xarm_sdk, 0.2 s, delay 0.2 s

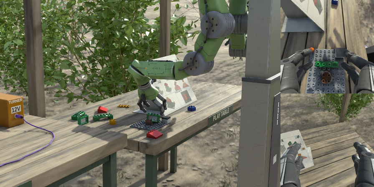R 354 -618 339, 77 -26 -58, -31 -95 1, 126, tips 18 -74 147, 18 74 147, -18 74 147, -18 -74 147. L 394 23 72, -1 -57 -82, -100 1 0, 77, tips 18 47 147, 18 -46 146, -18 -46 146, -18 46 147. Base. Camera -629 1782 585, 52 -83 -21, -85 -53 0
right.set_servo_cartesian([354.4, -618.2, 338.6, 178.7, -54.7, -16.9])
right.set_gripper_position(850)
right.move_thumb(18.4, -73.9, 146.7)
right.move_index(18.4, 73.7, 146.7)
right.move_middle(-18.4, 73.7, 146.7)
right.move_ring(-18.4, -73.7, 146.7)
left.set_servo_cartesian([394.3, 23.0, 72.0, -180.0, -34.4, -90.6])
left.set_gripper_position(519)
left.move_thumb(18.3, 46.5, 146.7)
left.move_index(18.4, -46.4, 146.5)
left.move_middle(-18.4, -45.8, 146.5)
left.move_ring(-18.4, 45.8, 146.6)
base.move(0.0, 0.0, 0.0)

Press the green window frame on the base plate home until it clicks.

right.set_servo_cartesian([354.3, -618.3, 338.7, 178.6, -54.7, -16.8])
right.move_index(18.4, 73.6, 146.7)
right.move_middle(-18.4, 73.6, 146.7)
right.move_ring(-18.4, -73.6, 146.7)
left.set_servo_cartesian([350.6, 23.1, 77.8, -180.2, -34.5, -90.6])
left.set_gripper_position(522)
left.move_thumb(18.3, 46.7, 146.7)
left.move_index(18.4, -46.1, 146.5)
left.move_middle(-18.4, -46.2, 146.5)
left.move_ring(-18.4, 45.9, 146.6)
base.move(-0.1, 0.0, 0.0)
